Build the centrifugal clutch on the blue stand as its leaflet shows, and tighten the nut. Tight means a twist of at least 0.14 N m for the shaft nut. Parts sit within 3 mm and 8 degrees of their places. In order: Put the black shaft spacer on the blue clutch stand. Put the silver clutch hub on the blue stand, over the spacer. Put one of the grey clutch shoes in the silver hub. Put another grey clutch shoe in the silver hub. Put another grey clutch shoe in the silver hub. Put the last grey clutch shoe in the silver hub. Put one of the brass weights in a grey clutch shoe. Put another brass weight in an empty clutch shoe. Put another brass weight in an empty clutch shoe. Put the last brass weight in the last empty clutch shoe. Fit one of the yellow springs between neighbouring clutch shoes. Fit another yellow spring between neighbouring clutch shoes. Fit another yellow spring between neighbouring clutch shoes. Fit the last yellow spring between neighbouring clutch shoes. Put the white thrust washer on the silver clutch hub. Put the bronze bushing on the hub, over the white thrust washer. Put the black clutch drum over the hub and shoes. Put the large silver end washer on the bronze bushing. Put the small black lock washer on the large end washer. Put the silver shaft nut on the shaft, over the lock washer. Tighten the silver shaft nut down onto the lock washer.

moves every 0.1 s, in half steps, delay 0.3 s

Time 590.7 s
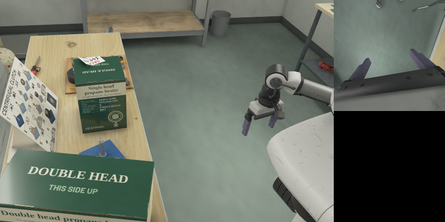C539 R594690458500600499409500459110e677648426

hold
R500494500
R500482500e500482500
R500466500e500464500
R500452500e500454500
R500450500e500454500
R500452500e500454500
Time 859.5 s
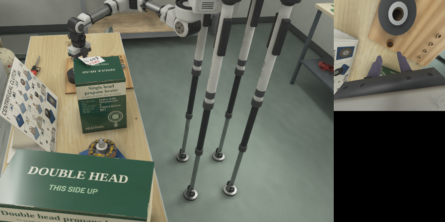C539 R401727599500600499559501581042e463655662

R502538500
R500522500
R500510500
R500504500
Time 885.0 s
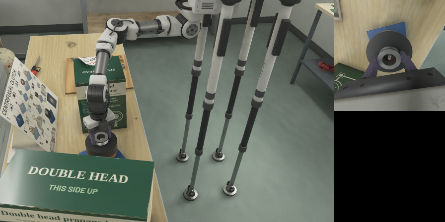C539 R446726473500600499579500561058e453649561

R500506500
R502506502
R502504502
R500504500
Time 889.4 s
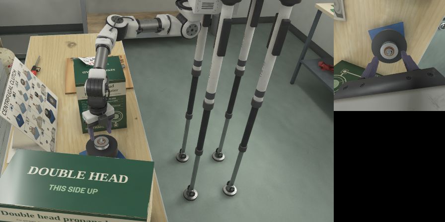C539 R446714474501600498579500561064e452643563

R497406552498496496500
R497408560498496494500
R497412564498496494500
R497426574500496496500
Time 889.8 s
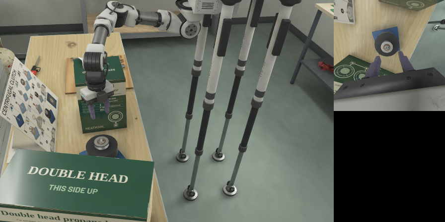C539 R446692482503600497577500564050e451631573

R496442586500496496500
R494464598498496496500e486498600
R494484608498496496500e482524606
R494496610500496494500e490524608
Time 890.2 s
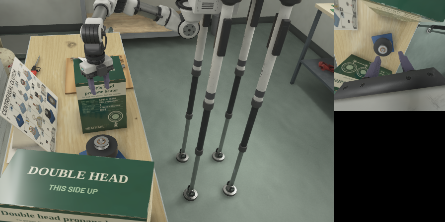C539 R445676498506600496575498566050e450622589

R494500610500496494500e500514606
R494500610500496496500e508512606
R494500610500496496500
R494502610498496494500
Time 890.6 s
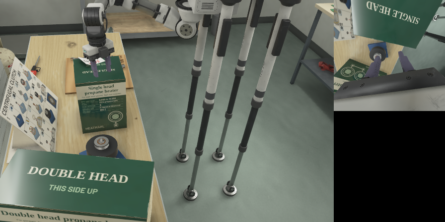C539 R445674521509599495573497568050e448626613

R494502610498496494500
R496500610500496496500e540504599
R496500610500496496500e546502595
R496502610500496496500e548512591
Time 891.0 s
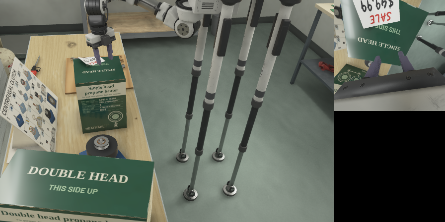C539 R443674545512599494571495570050e452629635

R496502610500496496500e550520585
R496500610500496496500e554522581
R494500610500496494500e558518575
R496506610500496494500e565508569
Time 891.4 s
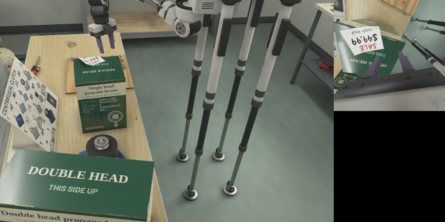C539 R443674568515599494569494572050e463631655

R496516608500496496500e573494563
R496534600500496496500e569498555
R498552594500496496500e561518549
R500566586500496496500
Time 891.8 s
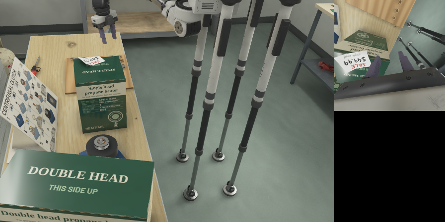C539 R442676592518598494566493574050e477633671

R502572582500496496500
R502576580500496496500
R502576578500496496500
R504576578500496496500
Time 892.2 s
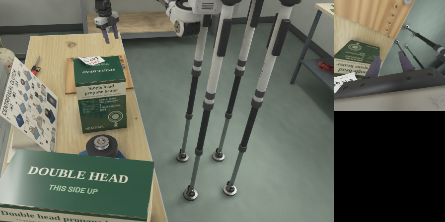C539 R442689610521597493564491577050e489640681

R504576578500496496500
R504576578500496496500
R504576578500496496500
R504576578500496498500
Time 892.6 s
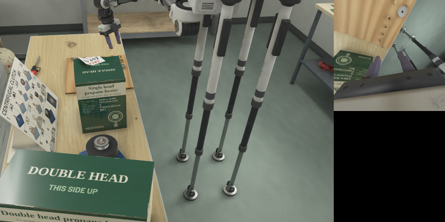C539 R443705627525597493561490579050e499649687

R504576578500496498500
R505580574500496496500e526544507
R503584566500496496500
R501584546500496496500
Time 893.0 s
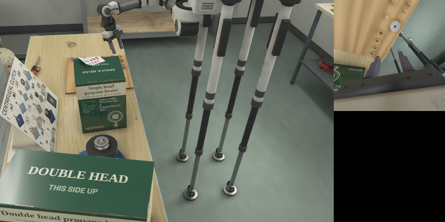C539 R444722644527596493558489580050e507657690

R501580528502496498500
R502568514
R500554506500498500500
R500538502
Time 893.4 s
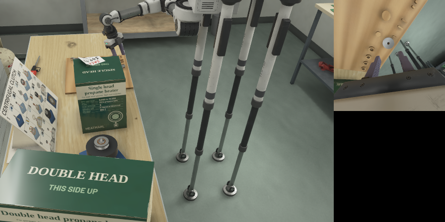C539 R444739655530595494556488582050e508666690

R500524500
hold
R500502500
hold
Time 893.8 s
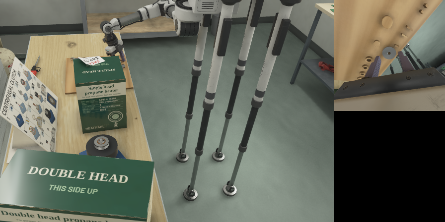C539 R444748656530595494555488583050e508670689

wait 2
R500502500
R502506500
R504510500500500498500
R504510500
R504512500
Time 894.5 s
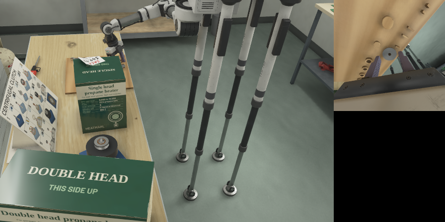C539 R444749656530595494555488583050e508670689

R504512500
R504510500
hold
hold
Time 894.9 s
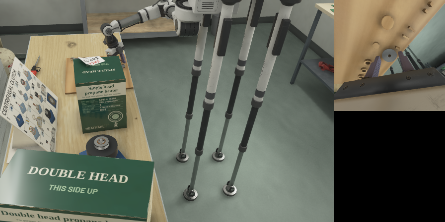C539 R445752656531595494555487583050e508671689

R500500500500500500480
hold
hold
hold
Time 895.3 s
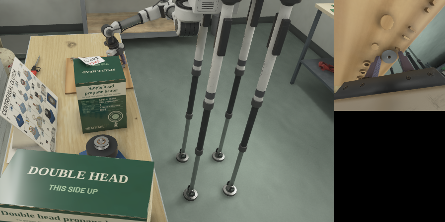C539 R446752656531595494555487583050e508672689

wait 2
R498490500
R498476500
R500454498
R500434496500496502500e508474506
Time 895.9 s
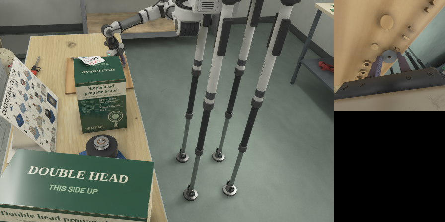C539 R446752656531595494555487583041e508671689

R498414488500492502500
R498404476500490502500
R497406456500488504500
R495412438500486504500
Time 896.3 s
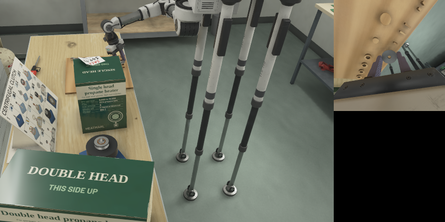C539 R445741655530595495553488584041e509665690

R493418428500486502500
R492422424498488502500e462446487
R492422422498488504500e462432483
R494422422500488504500e456440477
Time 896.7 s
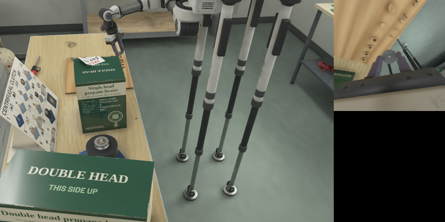C539 R445721645528596498545488588041e505655689

R494424420500488504500e458454477
R494424420498486504500
R494422422498486504500
R494422422498488504500
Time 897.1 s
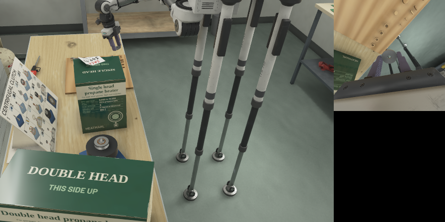C539 R443704628525597501537490592041e496642685

R496424420500488504500
R498428418500488504500
R500436412498488504500
R500446406498486504500
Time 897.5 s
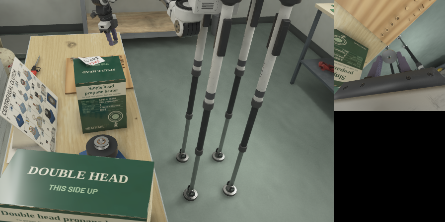C539 R442688611522598502529491595041e486633677

R502466398498486504500
R504484392498488504500e437484433
R504494390498488504500e431504427
R504498390498488504500e434508421
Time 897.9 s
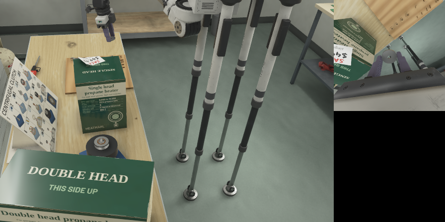C539 R442675592518598504519492598041e474625665

R504500390498488504500e442500415
R504500388498488504500
R504500388498486504500
R504502390498486504500
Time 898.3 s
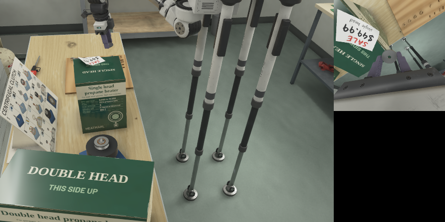C539 R443674568515599505510494599041e460625648

R504502390498488506500
R504500390498488506500
R506500388496488504500
R504502388496488504500
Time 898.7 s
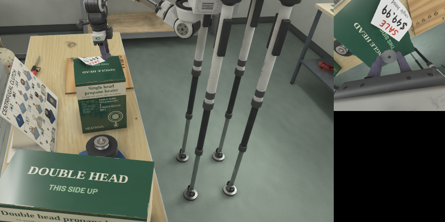C539 R443674544512599505501494600041e452623626

R504502390496486504500
R504502390498486504500
R504508390498488504500e500518394
R504518392496488504500
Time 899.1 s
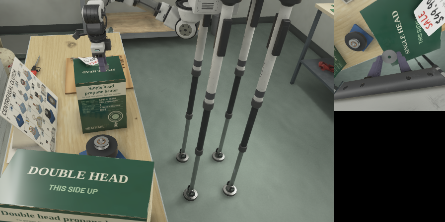C539 R444674520508600505491496600041e448623604

R504542404496488504500
R504564416496486504500
R501582426496486504500
R499592436496488504500
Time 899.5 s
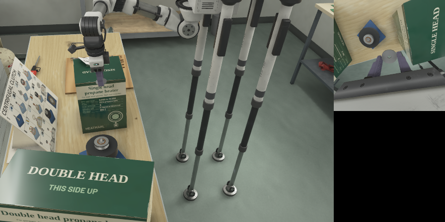C539 R445676497506600504482498598041e449627581

R499598444496488504500
R499598450496488504500
R499594462498488504500
R498588476498490504500
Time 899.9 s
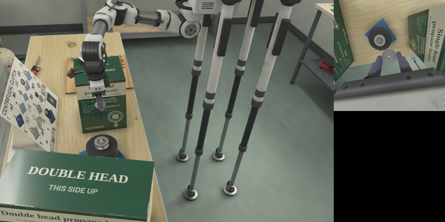C539 R446694481503600502472499596041e451638568

R498574488496492504500
R498558496496494502500
R500540500
R500522500500498500500
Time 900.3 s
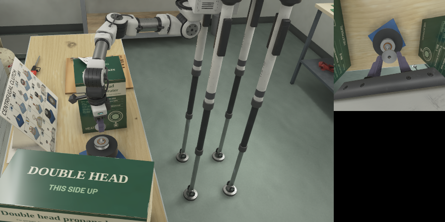C539 R446713474500600500465500594041e452647563

R500510500
hold
hold
hold
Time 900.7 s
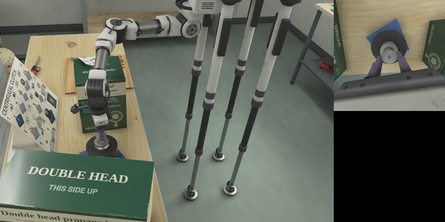C539 R446721473500600499462501593041e452650562

hold
R500502498
R500506496
R500510496
R500510498
R500512500
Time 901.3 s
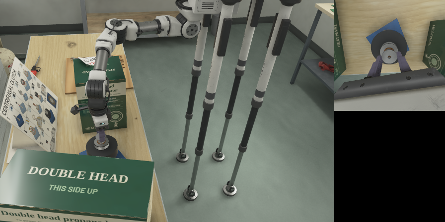C539 R446721473500600499462501593041e452650562

R500512502
R500514500
R500512500
R500510500
